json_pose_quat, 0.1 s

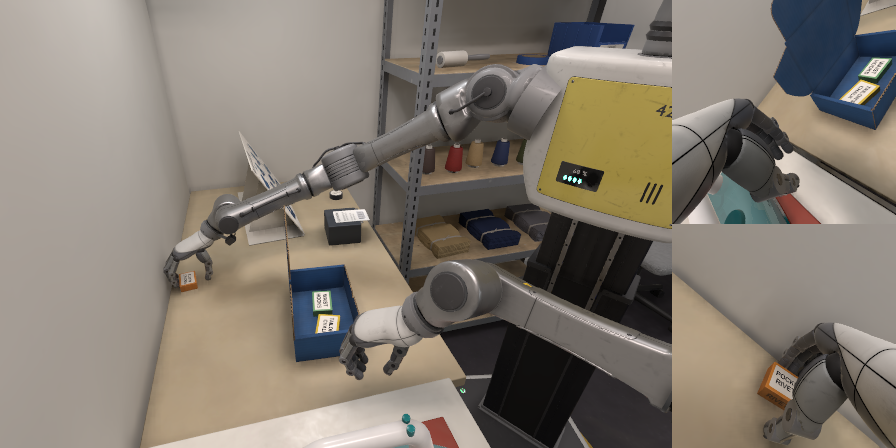R 543 -822 21, 12 -6 -99, 89 -43 13, 68, tips 11 4 134, 25 89 136, 7 88 136, -11 89 131. L 520 -189 171, -1 0 -100, -45 89 0, 27, tips 15 -29 134, 24 -72 136, 7 -73 135, -12 -73 131. Base. Camera 874 47 700, -63 -58 -51, -67 74 0
{"right": {"position": [0.543, -0.822, 0.021], "rotation": [0.056, 0.844, 0.532, 0.036], "gripper": 0.068, "thumb": [0.011, 0.004, 0.134], "index": [0.025, 0.089, 0.136], "middle": [0.007, 0.088, 0.136], "ring": [-0.011, 0.089, 0.131]}, "left": {"position": [0.520, -0.189, 0.171], "rotation": [0.004, 0.229, -0.973, 0.000], "gripper": 0.027, "thumb": [0.015, -0.029, 0.134], "index": [0.024, -0.072, 0.136], "middle": [0.007, -0.073, 0.135], "ring": [-0.012, -0.073, 0.131]}, "base": [0.000, 0.000, 0.000]}

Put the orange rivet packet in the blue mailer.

{"right": {"position": [0.543, -0.821, 0.018], "rotation": [0.059, 0.844, 0.532, 0.038], "gripper": 0.057, "thumb": [0.012, 0.011, 0.134], "index": [0.025, 0.084, 0.136], "middle": [0.007, 0.083, 0.136], "ring": [-0.011, 0.084, 0.131]}, "left": {"index": [0.024, -0.072, 0.135], "middle": [0.007, -0.073, 0.136]}}
